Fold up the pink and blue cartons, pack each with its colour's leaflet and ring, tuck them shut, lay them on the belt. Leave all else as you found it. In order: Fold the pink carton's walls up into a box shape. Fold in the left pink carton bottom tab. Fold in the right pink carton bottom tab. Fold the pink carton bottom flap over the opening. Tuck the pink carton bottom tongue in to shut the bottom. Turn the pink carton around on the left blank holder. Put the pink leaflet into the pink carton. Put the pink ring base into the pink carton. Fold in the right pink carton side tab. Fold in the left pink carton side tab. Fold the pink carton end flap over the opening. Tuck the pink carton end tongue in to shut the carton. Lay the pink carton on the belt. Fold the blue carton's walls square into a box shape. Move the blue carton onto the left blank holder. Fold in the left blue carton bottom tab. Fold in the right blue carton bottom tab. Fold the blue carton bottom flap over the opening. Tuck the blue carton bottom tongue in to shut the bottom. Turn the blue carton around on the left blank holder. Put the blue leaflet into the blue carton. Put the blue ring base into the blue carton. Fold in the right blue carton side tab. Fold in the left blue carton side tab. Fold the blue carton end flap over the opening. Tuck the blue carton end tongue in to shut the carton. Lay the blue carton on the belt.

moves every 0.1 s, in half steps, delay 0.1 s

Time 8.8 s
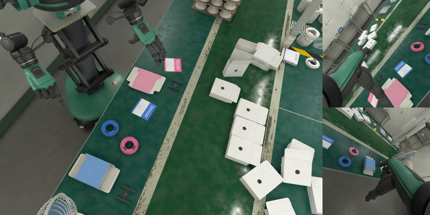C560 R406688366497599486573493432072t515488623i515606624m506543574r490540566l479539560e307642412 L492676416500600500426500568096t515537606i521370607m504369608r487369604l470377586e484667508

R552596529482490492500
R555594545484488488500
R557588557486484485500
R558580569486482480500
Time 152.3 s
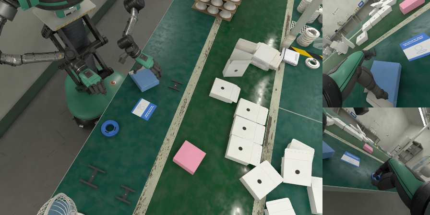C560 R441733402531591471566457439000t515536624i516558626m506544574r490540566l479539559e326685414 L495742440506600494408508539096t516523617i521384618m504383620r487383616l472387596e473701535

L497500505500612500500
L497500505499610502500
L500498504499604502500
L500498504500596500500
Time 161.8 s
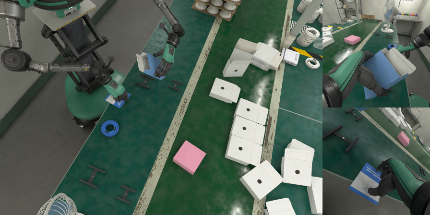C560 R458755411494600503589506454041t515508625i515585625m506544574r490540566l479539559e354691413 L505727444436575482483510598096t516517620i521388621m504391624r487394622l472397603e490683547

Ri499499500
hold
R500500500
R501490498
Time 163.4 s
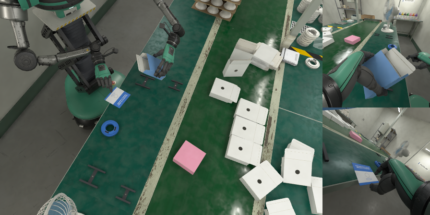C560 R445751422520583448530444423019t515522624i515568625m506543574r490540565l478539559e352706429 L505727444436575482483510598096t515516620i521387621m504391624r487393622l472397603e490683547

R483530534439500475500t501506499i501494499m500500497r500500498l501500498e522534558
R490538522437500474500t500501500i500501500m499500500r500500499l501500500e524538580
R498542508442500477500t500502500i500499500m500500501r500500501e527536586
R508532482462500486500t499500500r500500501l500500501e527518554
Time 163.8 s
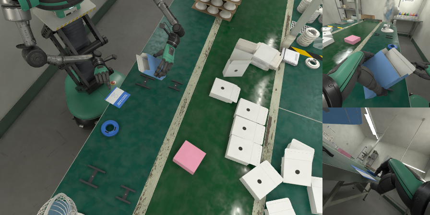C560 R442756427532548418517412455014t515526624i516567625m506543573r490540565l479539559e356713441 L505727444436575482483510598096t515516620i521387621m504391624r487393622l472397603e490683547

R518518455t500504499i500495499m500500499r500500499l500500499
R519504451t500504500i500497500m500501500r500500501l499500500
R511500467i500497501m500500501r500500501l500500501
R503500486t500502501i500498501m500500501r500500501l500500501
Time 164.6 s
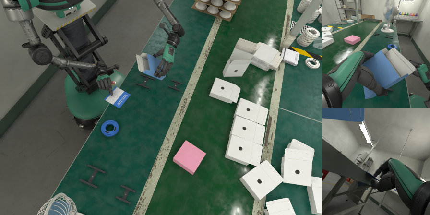C560 R446759419534537414513407465004t515532624i516559626m506543574r490540566l478539560e361715446 L505727444436575482483510598096t515516620i521387621m504391624r487393622l472397603e490683547

R500496500t500504500i501494500
R500480500t500505500i501494499
R500458500500498500500t500505500
R502428501497486505500t500503500i500498500
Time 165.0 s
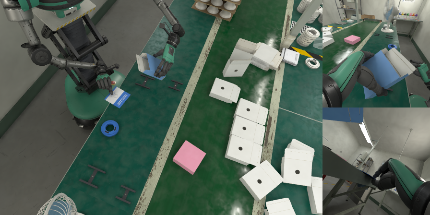C560 R446756418534538414514407465000t515537625i517552626m506543574r490540566l478539560e360715445 L505727444436575482483510598096t515516620i521387621m504391624r487393622l472397603e490683547

R504404505493472508500t501504499i501495499m500500499r500500499l501500499
R509392512491464508500t501505498i501493498m500500497r500500497l501500497
R515390518490462510500t501506498i501492498e453450425
R522392522490462510500m500500497r500500497l500500497e466448430
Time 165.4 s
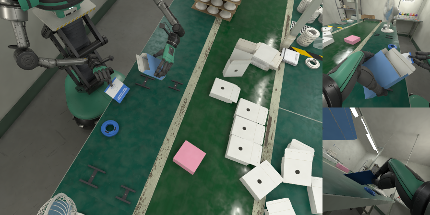C560 R448737420548537420525407472000t515538624i517551625m506543572r490540565l479539558e350709433 L505727444436575482483510598096t515516620i521387621m504391624r487393622l472397603e490683547

R526394524490462510500t501507498m500500497r500500497l500500497e473448439
R531398527491462508500m500500497r500500497e477450448
R533398528491464508500e484450452
R536400530491464508500m500500497r500501498l500501499
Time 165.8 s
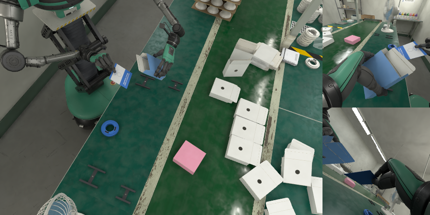C560 R454716426564536432537408486000t515539624i517550625m506543569r490540561l479539555e344699420 L505727444436575482483510598096t515516620i521387621m504391624r487393622l472397603e490683547

R540404534490464510500
R547418535492464509500
R548438534492468509500
R536464522494478506500
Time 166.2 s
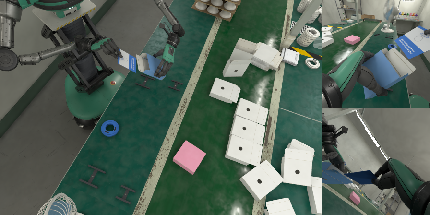C560 R463698433576538448546411502000t515539624i517550625m506543566r490541560l478540554e343690413 L505727444436575482483510598096t515516620i521387621m504391624r487393622l472397603e490683547

R519482511498488503500
hold
R502498501501498498500
hold
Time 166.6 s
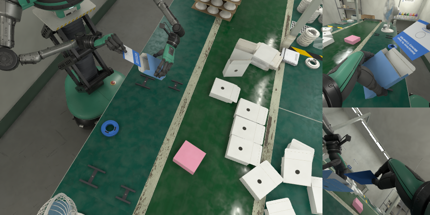C560 R467694436579539453547412507000t515539624i517550625m506543566r490541560l478540554e345688411 L505727444436575482483510598096t515516620i521387621m504391624r487393622l472397603e490683547

R500500500
hold
hold
R508500502509498512500e508488491
R514500503518494521500
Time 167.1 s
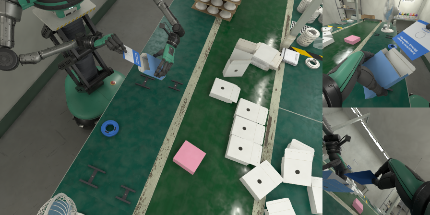C560 R467695436579539454547412507000t515539624i517550625m506543566r490541560l478540554e345688411 L505727444436575482483510598096t515516620i521387621m504391624r487393622l472397603e490683547

R513498505514494520500
R505498503508496511500
hold
R500498500502500501500
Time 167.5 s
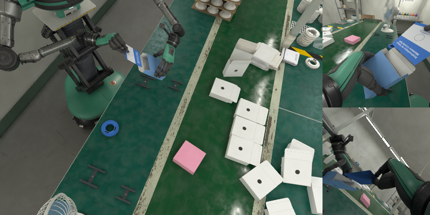C560 R470695437576552460557418501000t515539624i517550625m506543566r490541560l478540554e347685409 L505727444436575482483510598096t515516620i521387621m504391624r487393622l472397603e490683547

hold
R500500500
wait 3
R500508500498498499500t501509497i501492497m500501500r500501499l500501499
R503516502497498501500t501512496i502489496m500501499
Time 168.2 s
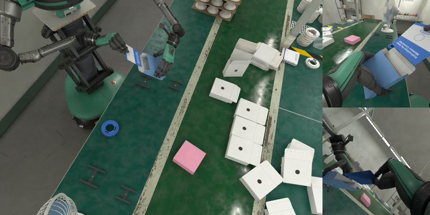C560 R470695437576552460557418501000t515539624i517550625m506543566r490541559l478540554e347685409 L505727444436575482483510598096t515516620i521387621m504391624r487393622l472397603e490683547

R508522502m500501498r500501498l500501498
R514522503i502488496m500501498r499501498
R518524505t502512496m500500498l500501498
R524526507
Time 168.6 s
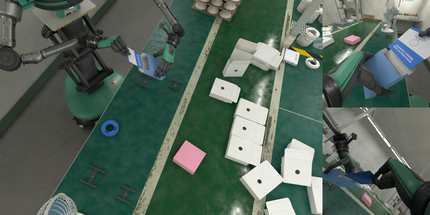C560 R472700437576552460557418502000t515539624i517550625m506545564r490542557l478541552e348686410 L505727444436575482483510598096t515516620i521387621m504391624r487393622l472397603e490683547

R536534509499500502500
R549540511498500503500
R557546514500500504500i502490496r500501499e555520520
R558546514500500504500
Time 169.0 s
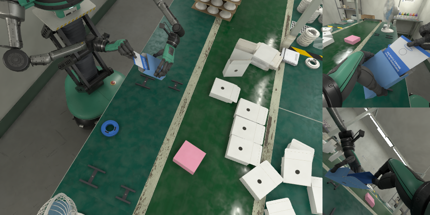C560 R480707439575553460559419503000t515539624i517549625m506545563r490543557l478542551e355691413 L505727444437575482483510598096t515516620i521387621m504391624r487393622l472397603e490683547

R557544514
R548542513t502510497i501494498
R528526507t500504499i500498500
R510508503t500499500i500501500
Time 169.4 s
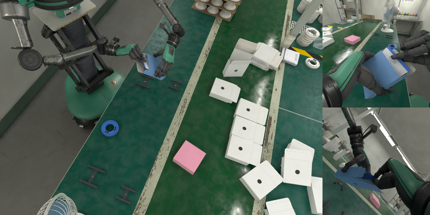C560 R491716441574554460560420503000t515538625i518549625m506545563r490543556l478542551e366695418 L505727444436575482483510598096t515516620i521387621m504391624r487393622l472397603e490683547

Ri500501500
Rt500498500i500501500
R500500500t500498500i499501501
R500500500t500494500i498506501m500500502r500499501l500499501
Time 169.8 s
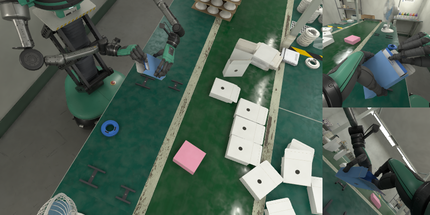C560 R491716441574554460560420503000t514536625i518552625m506545563r490543556l478542551e367696419 L505727444436575482483510598096t515516620i521387621m504391624r487393622l472397603e490683547

Rt500491499i498510500m500499506r500500503l501497503
Rt501494500m500498507r500499504l500499503
Rm500499507r500499503l501499505
Rm500500502r500497504l501499504
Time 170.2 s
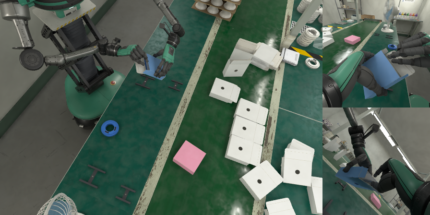C560 R491717441574554460560420503008t515529624i516560626m506543570r490542560l478540554e367696419 L505727444436575482483510598096t515516620i521387621m504391624r487393622l472397603e490683547

Ri500501500m500500502r500498504l500500503
Rm500500502r500499505l500500502
Rr500500502l500500502
R497496501m500501502r500500502
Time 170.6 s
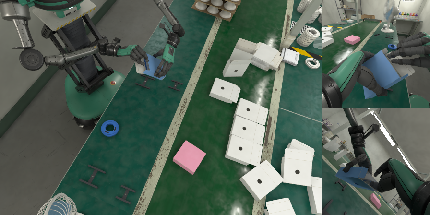C560 R491717441574554460560420503009t515529625i516561626m506543573r490540565l478540558e367696419 L505727444436575482483510598096t515516620i521387621m504391624r487393622l472397603e490683547

R488484498
R476464493
R465436492e472472468
R458422485502500501500t500498500i500503500e469462462 L499498506501502498500
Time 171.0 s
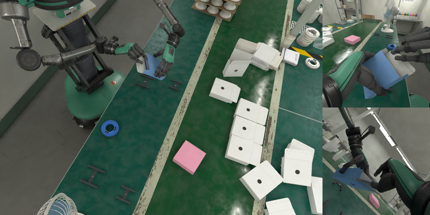C560 R488712441574554460560420503009t515528625i516562626m507544574r490540566l478539559e365695417 L505727444436575482483510598096t515516620i521387621m504391624r487393622l472397603e490683547

R456458459508506509500t500492500i500509500 L501492539500510488500
R458510433519514520500t500491500i500511500 L502484574499518477500
R457540418525518525500t500494500 L502478595501522470500
R458544416524518527500t500498500i499504500e457468478 L500478598502524469500
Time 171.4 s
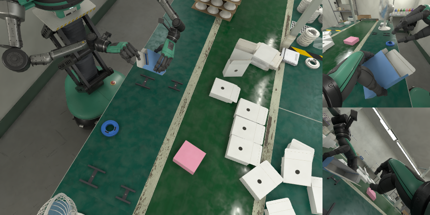C560 R479707431567564461566426492022t515521625i516571626m507544575r490540566l478539559e357688411 L506725454444581486493511599096t515516620i521387621m504391624r487393622l472397603e491682554

R457544414524518527500e462464478 L502478598502524469500
R457544414525518525500e465464480 L501480597502524469500
R457546414525518525500 L500482598502524469500t499495501i499509503m499503500r501505501
R458544415524518527500 L500482594501524470500
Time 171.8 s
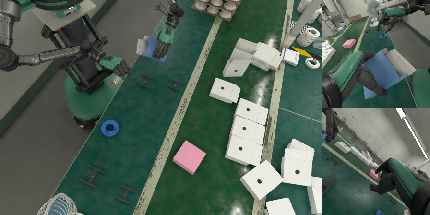C560 R469717414549581467576442471023t515520625i515573626m507544575r490540566l478539559e348682407 L507722474462592495511510599096t515516620i521387621m504391624r487393622l472397603e492675571

R458544415524518527500 L501486560501516482500
R458544415525518525500
R458546412525518525500 L500500500
R459546410524518527500e495470488 L501500498
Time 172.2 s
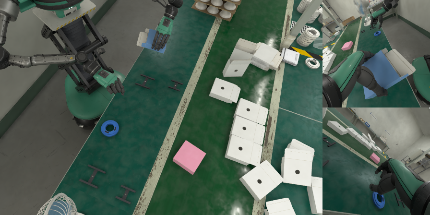C560 R460727397530593477580463453023t515520625i515573626m507544575r490540566l478539559e343676404 L507720485473596498521508597096t516517620i521388621m503391623r487393622l472397603e490669582

R458546412524518527500e504472489
R458544415525518525500
R458544419525518525500
R464538425521516523500
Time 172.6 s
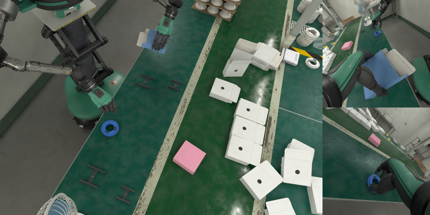C560 R450736379510599491578487438023t515520625i515573626m507544575r490540566l478539559e343671402 L507720485472596498521508597096t516517620i521388621m503391623r487393622l472397603e490669582

R476528450514510515500
R488512477508506507500 Lt498495501m501502501
R496504495501502503500
R500500500
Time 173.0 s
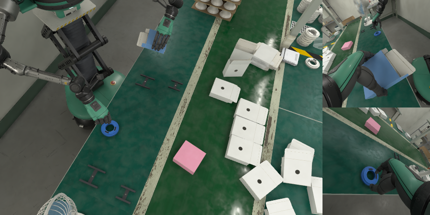C560 R445741371501600501574500433023t515520625i515573626m507544575r490540566l478539559e346670402 L507720485472596498521508597096t516517620i521388621m504391623r487393622l472397603e490669582

R500500500
hold
hold
R496536500 L487510463498508495500
R492568498 L474522424497514489500e513530441
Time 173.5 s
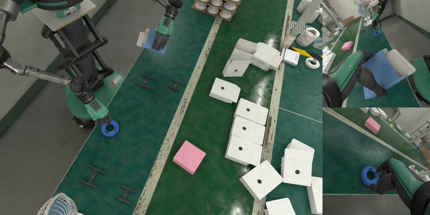C560 R445742370500600500574499433023t515520625i515573626m507544575r490540566l478539559e346670402 L507720485472596498521508597096t515517620i521388621m504391624r487393622l472397603e490669582

R492570498502500501500 L464530402496516486500e515534424
R497542496 L465532402495516484500
R501524498 L465536407494516485500
R500514500t500505500i500496500 L468540411494516485500
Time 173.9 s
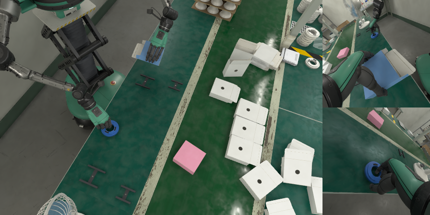C560 R444754370500600501574501433023t515520625i515573626m507544575r490540566l478539559e348675403 L501727465482598499533507594096t515517620i521388621m504391624r487393622l472397603e493675568

R499508502t500511500i500490500 L469550416496516486500
Rt500508500 L470558419496516486500
Rt500507498i501492498m500500499r500500499l501500500 L475570431497514489500
R498498499t501511497i502488497m500500497r500500497l501500498 L479578444498510492500
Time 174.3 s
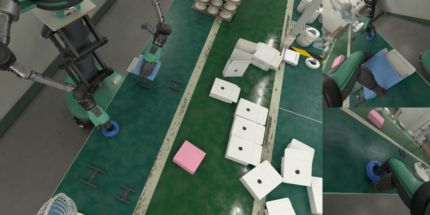C560 R444755370500600500574500433011t515529625i515566626m507544575r490540566l478539559e348676404 L495737448490599498544506589096t515517620i521388621m504391624r487393622l472397603e491682551

R497476501t501512497i502487497 L487574465497504496500
R499452506m500500497r500500497l501500497e489474491 L494556483
R502436533500496500500m500500497r500500497 L497530496
R503440568500490500500m500500497l501500498
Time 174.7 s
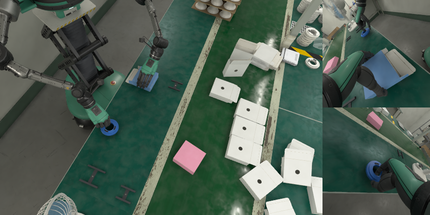C560 R444749371500600500574500433007t515531624i515563626m507544571r490540563l479539556e347673403 L493751441492600497547506588096t515517620i521388621m504391624r488394622l472397603e486688540

R502456595500488500500m500500497r500500497l500500498
R503472605500488500500m500500497l500500498
R504484608502488501500
R504490610502488501500t501511497m500500497r500501498l500501498
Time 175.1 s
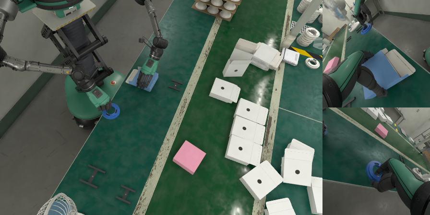C560 R445741390500600500579500439008t515531624i515563626m507544567r490540560l479540554e343671402 L493751441492600496547507588096t515517620i521388621m504391624r487394622l472397603e486688540

R506494611500488500500
R506498611500488500500m500500497r500501498l500501498e517514503
R509500611500488500500e524516502
R510502609502486501500
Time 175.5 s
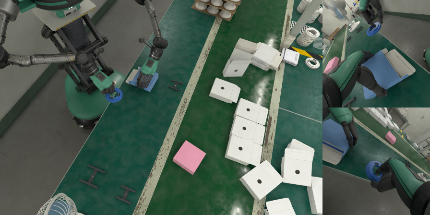C560 R446740413500600500584500446008t516531624i515563626m507544564r490541557l478541552e344673403 L492751441492600496547507588096t515517620i521388621m504391624r487394622l472397603e486688540

R511504612502486501500m500501499r500501499l500501499
R512506610500488500500
R514510609500488500500
R518516607502488501500r499502499e556536522
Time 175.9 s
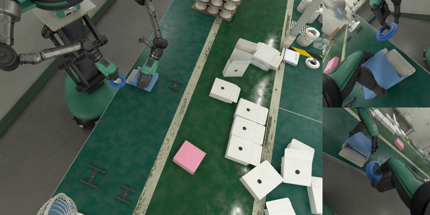C560 R449741436500600500589500454008t516531624i515563626m507545563r490541556l478542551e351679405 L492751441492600496547507588096t515517620i521388621m504391624r487394622l472397603e486688541

R524520601502488501500e559534526
R526522588500490500500e557532530
R520516559500492500500
R509510528
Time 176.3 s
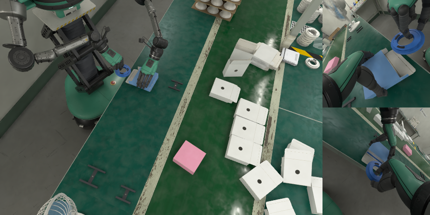C560 R453745455500600500592500461008t516531624i515563626m507545563r490543556l478542551e363686411 L493751441492600496547507588096t515517620i521388621m504391624r487394622l472397603e486688540

Li501508503m499502500r500504501
hold
hold
hold
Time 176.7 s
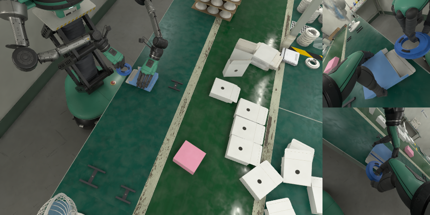C560 R454746457500600500592500462008t516531624i515563626m507545563r490543556l478542551e365688412 L492751441492600496547507588096t515517620i521388621m503392623r487393622l472397603e486688540

hold
hold
R501500498
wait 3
R527516492
R555528483
R571526476500502500500
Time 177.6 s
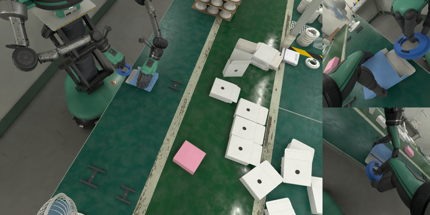C560 R456747456500600500592500462008t516531624i515563626m507545563r490543556l478542551e366688413 L492751441492600496547507588096t515517620i521388621m503391623r487393622l472397603e486688540

R568514474
R554508478e535494508
R538506482t501508498i501492498
R518504492t500503499i500497499
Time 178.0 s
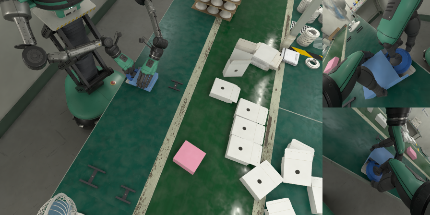C560 R469751451499600500592501461008t516531624i515563626m507545563r490543556l478542551e374689416 L492751441492600496547507588096t515517620i521388621m503392623r487393622l472397603e486688540

R501502498498500495500t500499500i500501500 Li500508503m501501500
R495502502490500476500t500499500i500501500
R493502501482500458500
R493496501478500446500t500499500
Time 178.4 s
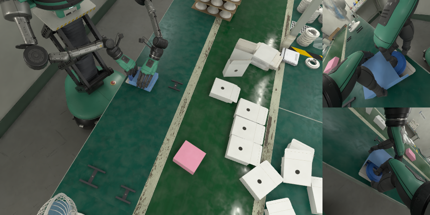C560 R471752450506600498592494461010t516530624i515565626m507545563r490543556l478542551e374690416 L493751441492600496547507588096t515517620i521388621m504391623r487393622l472397603e486688540

R495490502477500443500t500496500i500504500e447532512
R494490503477500443500t500489500i500510499m500499505r500498504l500498504e453532517
R490492506479500444500t500489500i500512499m500499504r500499504l500499503e459534523
R493496505479500447500i500507500m499500506r500498507l501498506e469532526
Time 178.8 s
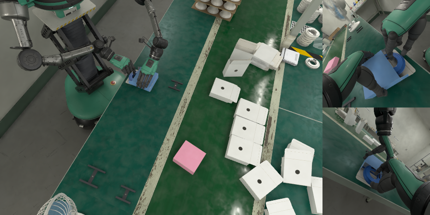C560 R471750449542589482582455465017t516525624i515569626m507545564r490542557l478541551e363696418 L492751441492600496547507588096t515517620i521388621m504391623r487393622l472397603e486688540

R500498500480500450500m499500506l501500503e487528527
R521496491486500464500m500500506r500500504l500500503
R541496484494500483500m500499504r500500502l500500502
R550496480r500500502
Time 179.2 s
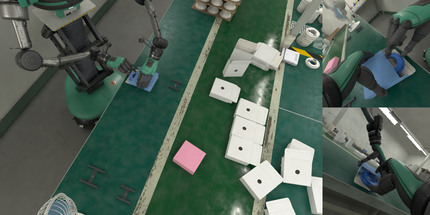C560 R473748449567568472563427474028t515518624i515576626m506544572r490541563l478540557e360701423 L492751441492600496547507588096t515517620i521388621m504391623r487393622l472397603e486688540

R547498481m500500501l501500501
R539498483r500500501l501500501
R526498487t500503500i500496500r500500501l501499501
R490490506t500508500i500491500e495494493
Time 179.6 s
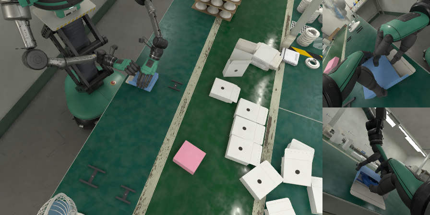C560 R482748445569567471561425474028t515517624i515576626m506544574r490541565l479540559e366702425 L492751441492600496547507588096t515517620i521388621m504391623r487393622l472397603e486688540

R458482518t499512500i500487500e472494484
R456484517t499511500i500487500
R475494509t500510500i501493500
Ri501494500
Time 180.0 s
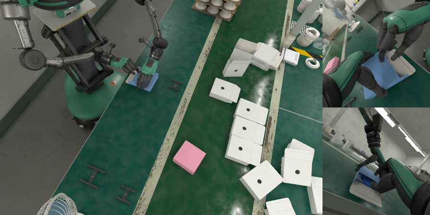C560 R477745447569567471561425474011t515528624i515564626m506544574r490540566l479539559e363701423 L492751441492600496547507588096t515517620i521388621m504391623r487393622l472397603e486688540

R499500502t501502499i501494498
Rt500501500i500497500
Ri500498500
Rt500505499i500495499m500500499r500500499l500500499
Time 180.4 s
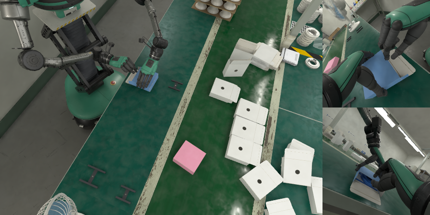C560 R476745448569567471561425474002t515534624i516557625m506544574r490540566l479539559e362701423 L492751441492600496547507588096t515517620i521388621m504391623r487393622l472397603e486688540

Rt500503500i500501500m500500501r500499500l500500501 Lt500495501i499508503
R499494502497500496500i500502500m500500501r500500501l500500501 L501500503
R495468520492500482500r500500501 L501476503
R490442542486500467500 L501450503e518476508
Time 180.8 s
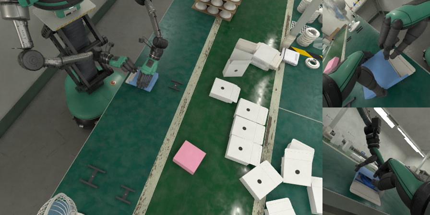C560 R476744448570565470560424475000t515537624i516557625m506544575r490540566l479539560e362701423 L492751442492600497547507588096t516516620i521388621m504391623r487393622l472397603e486688541

R487428552484500459500 L500434500503500499500
R486432549484500459500 L499440502503498502500
R493452533489498471500 L498458499
R497476517494498485500 L500476500502500501500
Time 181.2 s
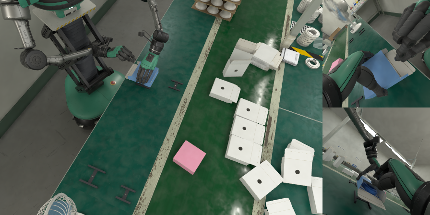C560 R474730458584541465537409484000t515537624i516557625m506544575r490540567l479539560e363704426 L492739442492600498546505588096t516516620i521388621m504391623r487393622l472397603e489684542

hold
L500496500
L500498500t498495501i500508503m499502500r501504501
hold
hold
